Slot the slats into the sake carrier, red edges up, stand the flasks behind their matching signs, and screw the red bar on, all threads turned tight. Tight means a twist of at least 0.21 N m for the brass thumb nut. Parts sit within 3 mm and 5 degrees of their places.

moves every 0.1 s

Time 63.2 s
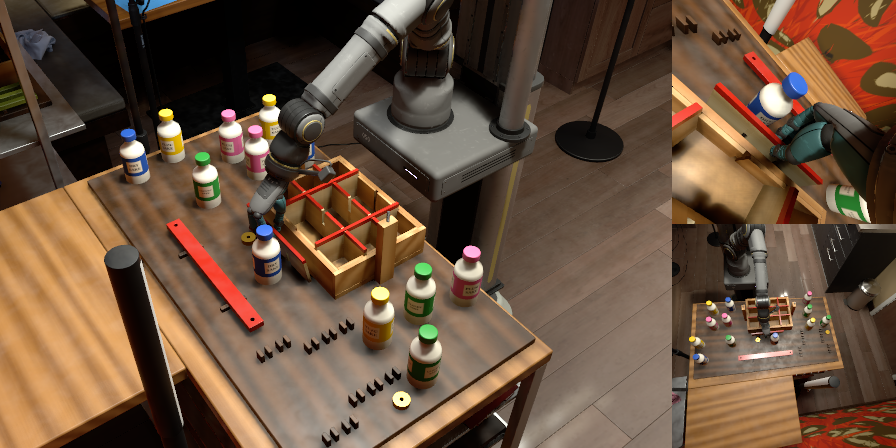C543 R471728486511599508420514441002t513532605i520546606m505547606e538639543

hold
hold
hold
R499492501
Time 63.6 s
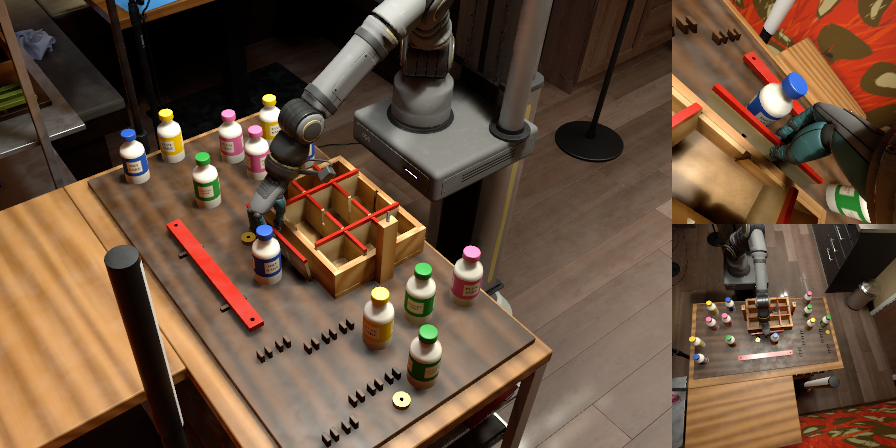C543 R471728486511599508420514441002t513532605i520546606m506547606e538639543

R499482501
R499465500
R500450501e511488514
R502441501500497500500
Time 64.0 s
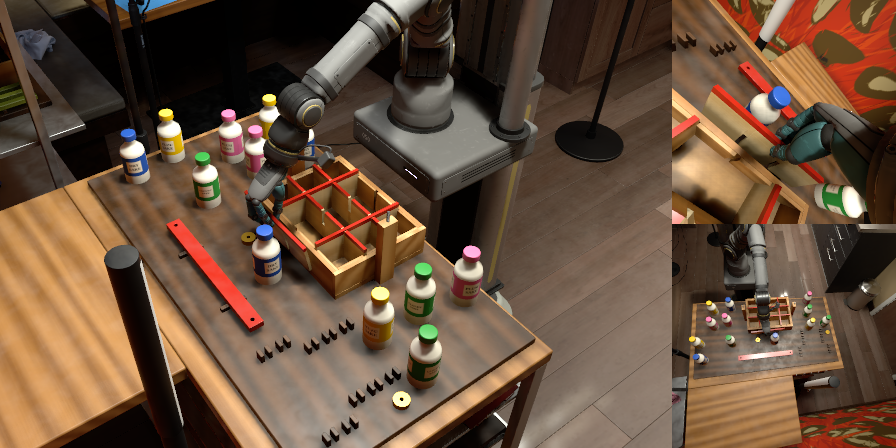C543 R471718486511599508420514441002t513532605i520546606m506547606e539637546

R505439503500493501500
R509450504499487501500
R512463506499481502500
R514477507498477502500
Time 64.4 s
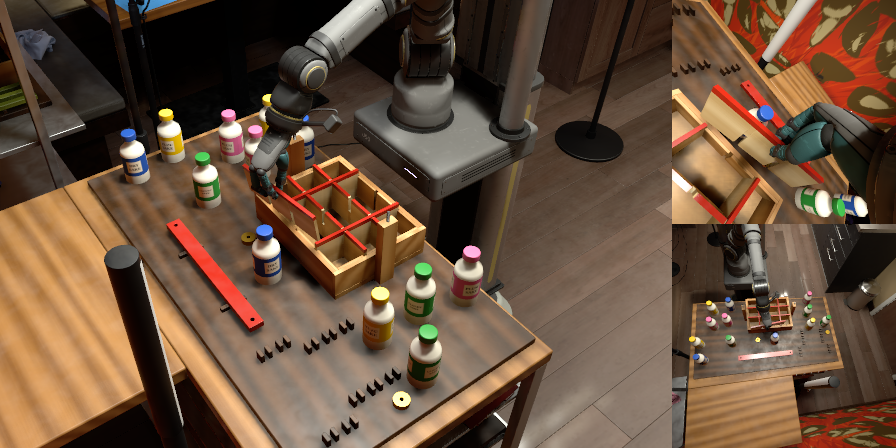C543 R473704487509599508427513433002t513532605i520546606m506547606e541632553

R515487507498475502500
R516493507497474501500
R516496507497474501500
R516497507497474501500
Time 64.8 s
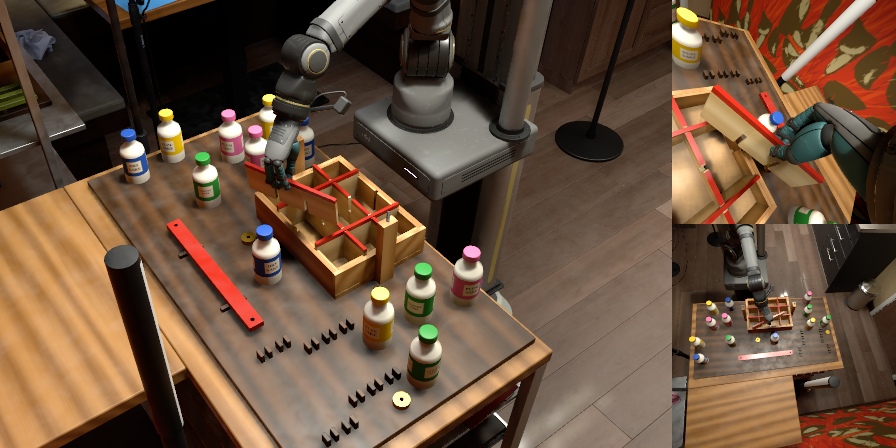C543 R479701489505600508449509414002t513532605i520546606m506547606e540628562

R516498508497474501500m499496498
R516499508497474501500
R516499508497474501500
R516499508497474501500
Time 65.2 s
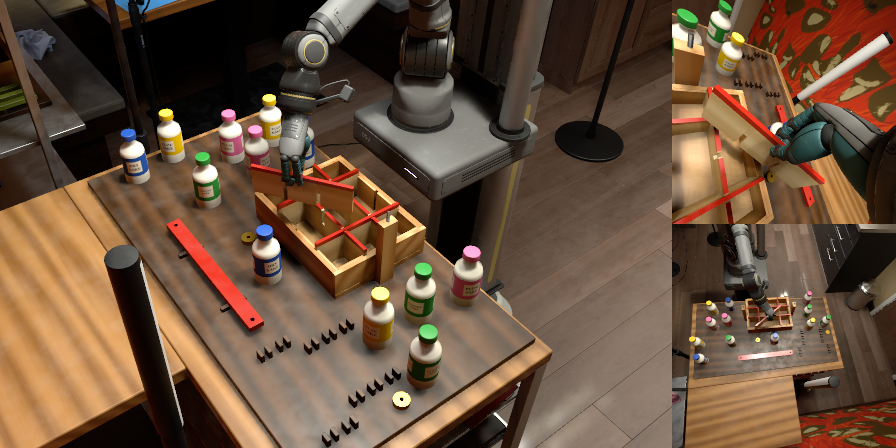C543 R484700491502600506474506404002t513532605i520546606m505547606e539627567

R516499507497473501500
R516499507497473500500
R515500507497473500500
R515499508496474499500
